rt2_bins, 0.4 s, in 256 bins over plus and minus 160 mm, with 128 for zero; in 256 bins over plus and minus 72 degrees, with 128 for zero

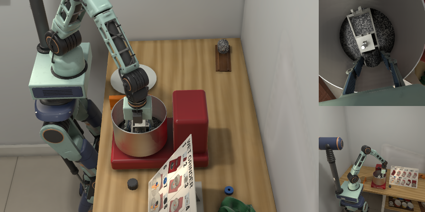R 323 -346 126, 0 0 -100, 100 -1 0, 64. Base. Camera 421 -1517 1453, -1 71 -71, 100 -1 -3

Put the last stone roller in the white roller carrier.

0 128 129 147 128 128 128 117 128 128 128
